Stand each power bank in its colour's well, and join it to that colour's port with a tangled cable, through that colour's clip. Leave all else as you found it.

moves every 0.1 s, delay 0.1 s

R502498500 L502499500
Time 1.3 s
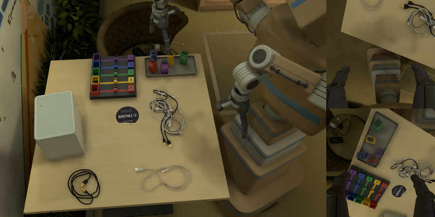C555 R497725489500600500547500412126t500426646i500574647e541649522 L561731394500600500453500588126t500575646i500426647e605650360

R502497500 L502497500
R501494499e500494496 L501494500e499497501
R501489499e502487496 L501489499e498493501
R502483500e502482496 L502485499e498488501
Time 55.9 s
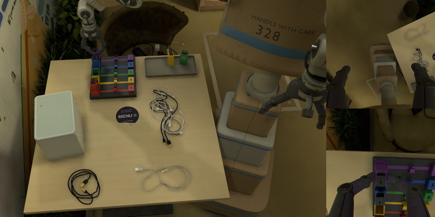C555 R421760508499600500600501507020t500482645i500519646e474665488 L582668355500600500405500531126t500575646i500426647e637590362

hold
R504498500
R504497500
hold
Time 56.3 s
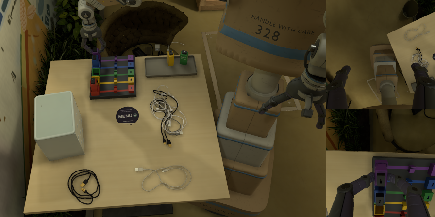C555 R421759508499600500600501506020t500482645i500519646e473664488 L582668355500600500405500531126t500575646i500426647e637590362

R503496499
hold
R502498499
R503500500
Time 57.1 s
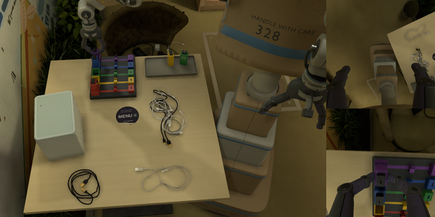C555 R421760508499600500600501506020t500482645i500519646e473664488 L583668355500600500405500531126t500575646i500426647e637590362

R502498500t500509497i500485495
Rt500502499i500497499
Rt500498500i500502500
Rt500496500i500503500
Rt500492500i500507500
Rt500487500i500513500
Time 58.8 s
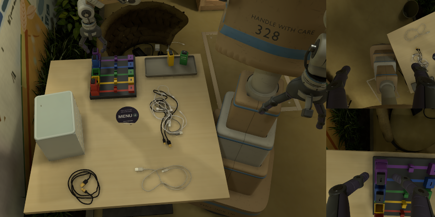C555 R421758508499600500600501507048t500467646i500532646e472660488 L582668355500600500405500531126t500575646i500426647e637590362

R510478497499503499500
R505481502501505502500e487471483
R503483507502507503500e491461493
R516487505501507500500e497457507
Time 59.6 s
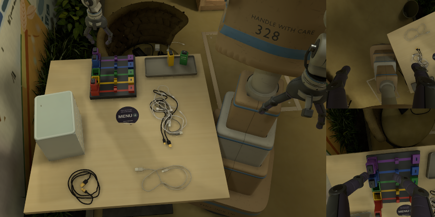C555 R429745509498600500600502493048t500467646i500532646e466631487 L582668355500600500405500531126t500575646i500426647e637590362

R556496501499528499500
R558497502499528499500
R556497502499528499500
R556497502500528499500
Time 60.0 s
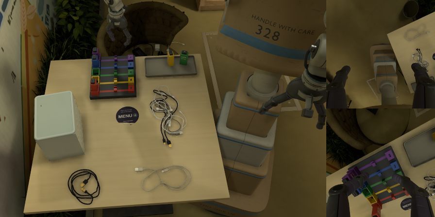C555 R452743508498600500590501456048t500467646i500532646e470620493 L583668355500600500405500531126t500575646i500426647e637590362

R556497502500527499500
R552497502499525499500e498504498
R544498501499521499500e481520474
R541499502500520499500e476536465
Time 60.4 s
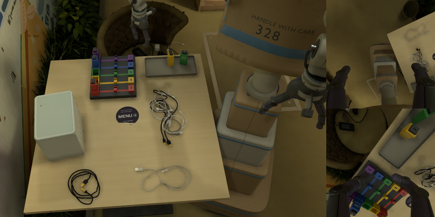C555 R478743508499600500561501420048t500467646i500532646e473618496 L583668355500600500405500531126t500575646i500426647e637590362

R545502502499522500500e482550473
R551505502499526500500
R554508504499528500500e506569498
R555512504499528501500e517564512
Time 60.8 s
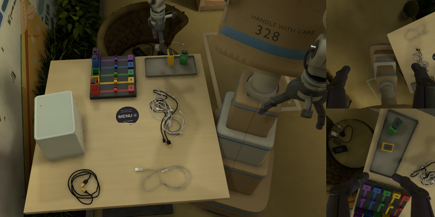C555 R498744508500600500529500404048t500467646i500532646e465638485 L582668355500600500405500531126t500575646i500426647e637590362

R553512503500527501500e525552521
R550511503500525500500e528539525
R539508502499520500500e525524523
R527505502500513500500e518513517
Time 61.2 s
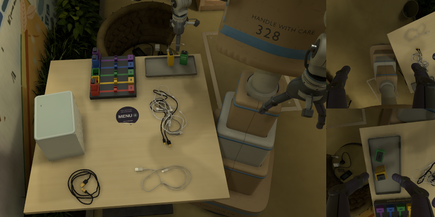C555 R520749509500600500489500401048t500467646i500532646e475662492 L583668355500600500405500531126t500575646i500426647e637590362

R515503501500507500500e510506509
R505500500e503501503
R502499500
hold
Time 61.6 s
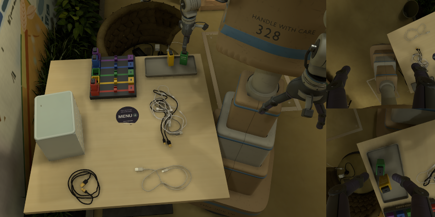C555 R528751509500600500475500403048t500467646i500532646e480666497 L582668355500600500405500531126t500575646i500426647e636590362

hold
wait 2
R500500500
hold
hold
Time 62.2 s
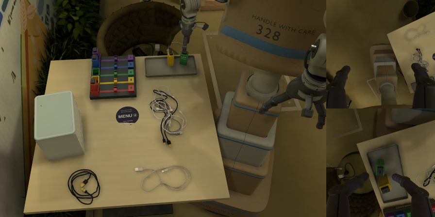C555 R528751509500600500476500403048t500467646i500532646e480666497 L582668355500600500405500531126t500575646i500426647e636590362

hold
R501505501t500504500i500495500
R500513502e500499501
R499519502500501500500t500504500
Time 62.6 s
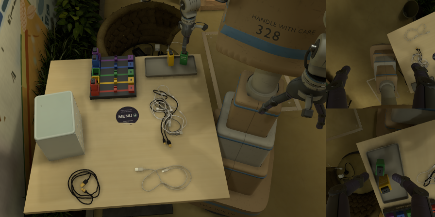C555 R527753509500600500476500403047t500468646i500531646e480666497 L582668355500600500405500531126t500575646i500426647e636590362

R499521502t500504500i500496500
R500520501t500504500i500496500
R500514501t500504500i500496500
R501507500t500504500i500496500
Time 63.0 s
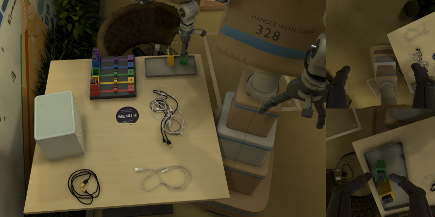C555 R527762510500600500475500403036t500473646i500526646e481668496 L582668355500600500405500531126t500575646i500426647e636590362

R502502500t500504500i500496500
Rt500504500i500496500
R501499501t500504500i500496500
Rt500504500i500496500
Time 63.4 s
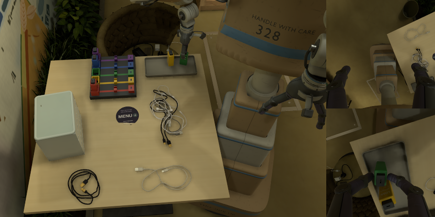C555 R527764510500600500475500403026t500478646i500521646e482669496 L582668355500600500405500531126t500575646i500426647e637590362

Rt500499500i500501500
Rt500505498i500491497
Rt500511496i500482493
R501498500t500516494i500477490
R501494500
R501488501t500516494i500478491
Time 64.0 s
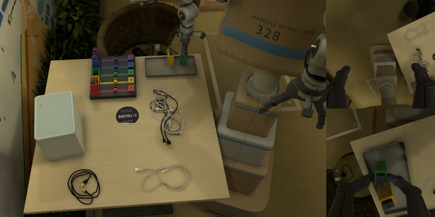C555 R527764510500600500475500403020t500481645i500518646e481669496 L582668355500600500405500531126t500575646i500426647e636590362

R501477501
R501466501e495481509
R500458500e494472512
R496454499499502501500e492467511
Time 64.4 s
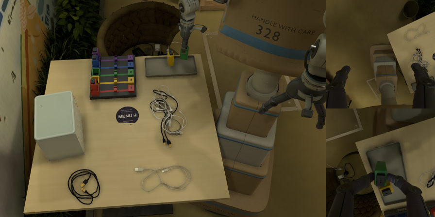C555 R527753510500600500475501403020t500481645i500518646e480664498 L582668355500600500405500531126t500575646i500426647e637590362

R486460496499506501500
R474470493499509500500
R462479490499513500500
R454487487500517500500
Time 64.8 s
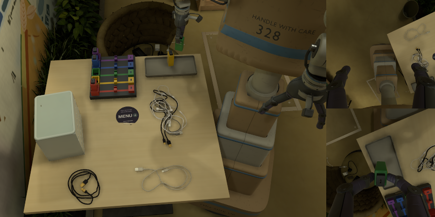C555 R520738508500600500467500405020t500481645i500518646e473650497 L583668355500600500405500531126t500575646i500426647e636590362

R448490486500519500500
R448491487500519500500
R448491487500519500500
R448491487500519500500
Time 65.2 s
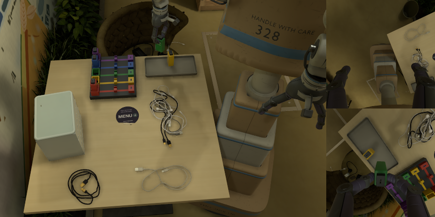C555 R495734502500600500441500420020t500481645i500518646e463631480 L582668355500600500405500531126t500575646i500426647e637590362

R448492486500519500500
R448494486500519501500
R447497486500519501500
R448499486500519501500
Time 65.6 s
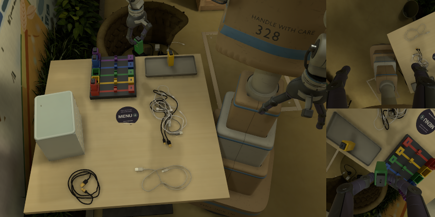C555 R471732496500600500421500439020t500481645i500518646e462616467 L582668355500600500405500531126t500575646i500426647e637590362

R447499486500520501500
R448500486500520500500
R449500486500519500500
R448501486500519501500
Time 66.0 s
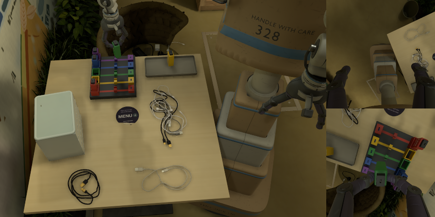C555 R447732490501600501406501465020t500481645i500518646e463613465 L582668355500600500405500531126t500575646i500426647e637590362

R452504487500517501500
R458508488500515501500
R469516492500511502500e497527518
R482524496500507502500e499530519
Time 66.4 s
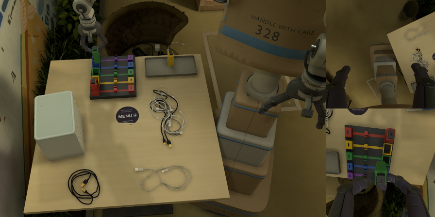C555 R426736485501600501401501489020t500481645i500518646e462619469 L582668355500600500405500531126t500575646i500426647e637590362

R493528498
R500526500
R502518501
R503511501
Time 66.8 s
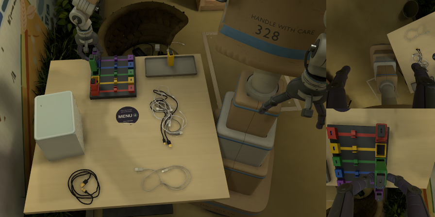C555 R423748484500600500400500493020t500481645i500518646e462632475 L582668355500600500405500531126t500575646i500426647e637590362

hold
R502499501
hold
hold
hold
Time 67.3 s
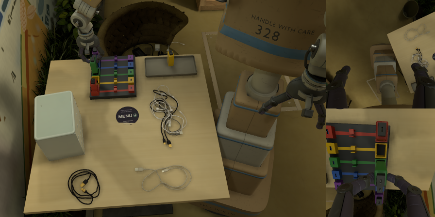C555 R423750484500600501400500493020t500481645i500518646e462635477 L582668355500600500405500531126t500575646i500426647e637590362

hold
R502497501
R502496501
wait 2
R502498501
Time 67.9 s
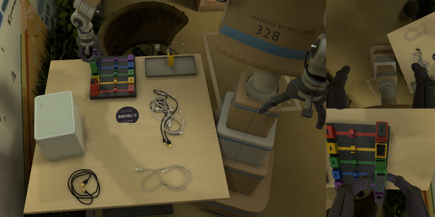C555 R423750484499600501400499493020t500481645i500518646e462634476 L582668355500600500405500531126t500575646i500426647e637590362

hold
R502500501
R502502501499500500500
R502503501
R502503501
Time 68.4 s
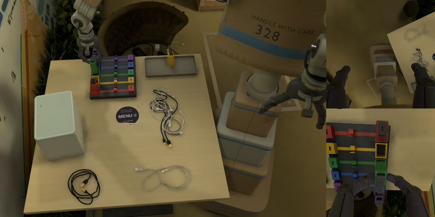C555 R423751484500600500400500493020t500481645i500518646e462636477 L582668355500600500405500531126t500575646i500426647e637590362

R502504501
R502503501
R502503500
R502503501
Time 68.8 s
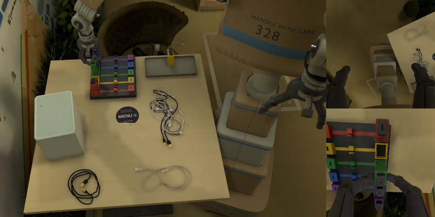C555 R423754484500600500400500493020t500481645i500518646e462639478 L582668355500600500405500531126t500575646i500426647e637590362

R502503501
R502503501
R502503501
R502503501
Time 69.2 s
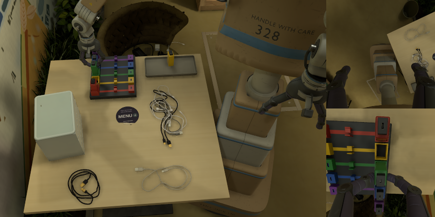C555 R423756484500600500400500493020t500481645i500518646e463642479 L582668355500600500405500531126t500575646i500426647e637590362

R502503501
R502503501
R502503501
R502503501
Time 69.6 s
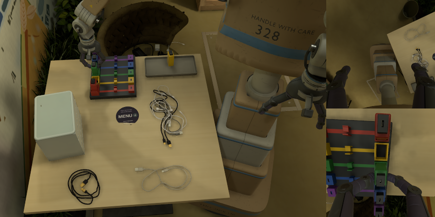C555 R423759484500600500400500493020t500481645i500518646e464645479 L582668355500600500405500531126t500575646i500426647e637590362

R502502500
R502497501
hold
R502498501
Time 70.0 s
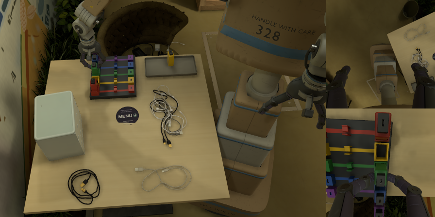C555 R423759484500600500400500493020t500482645i500518646e464646479 L582668355500600500405500531126t500575646i500426647e637590362

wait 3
Rt500512496i500483494
Rt500504499i500494499
Rt500499500i500501500
Rt500497500i500503500
